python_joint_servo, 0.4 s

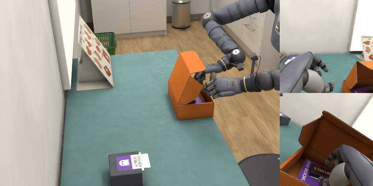R joints 65 21 -108 117 -9 -90 111, 482 22 101, 47 17 -86, 88 2 48, 23, tips 15 20 124, 15 73 125, 7 44 74, -10 40 66, -21 39 60. L joints 88 84 -117 131 -22 -26 146, 488 233 209, 40 -63 -66, -91 -22 -34, 16, tips 15 -25 124, 15 -69 125, 6 -43 74, -10 -40 66, -21 -40 60. Torso joints 745. Base. Camera 842 1507 952, -5 -87 -50, -100 8 -4
right.servo_j([1.140, 0.363, -1.881, 2.047, -0.163, -1.565, 1.931])
right.gripper.move(0.023)
right.move_thumb(0.015, 0.020, 0.124)
right.move_index(0.015, 0.073, 0.125)
right.move_middle(0.007, 0.044, 0.074)
right.move_ring(-0.010, 0.040, 0.066)
right.move_little(-0.021, 0.039, 0.060)
left.servo_j([1.529, 1.472, -2.047, 2.286, -0.384, -0.457, 2.547])
left.gripper.move(0.016)
left.move_thumb(0.015, -0.025, 0.124)
left.move_index(0.015, -0.069, 0.125)
left.move_middle(0.006, -0.043, 0.074)
left.move_ring(-0.010, -0.040, 0.066)
left.move_little(-0.021, -0.040, 0.060)
torso.move(0.745)
base.move(0.000, 0.000, 0.000)

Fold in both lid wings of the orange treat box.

right.servo_j([1.096, 0.646, -1.909, 2.349, -0.307, -1.644, 2.071])
right.gripper.move(0.016)
right.move_thumb(0.015, 0.025, 0.124)
right.move_index(0.015, 0.065, 0.124)
right.move_middle(0.006, 0.043, 0.074)
right.move_ring(-0.010, 0.040, 0.065)
left.servo_j([1.476, 1.361, -2.042, 2.380, -0.288, -0.801, 2.615])
left.move_ring(-0.010, -0.040, 0.065)
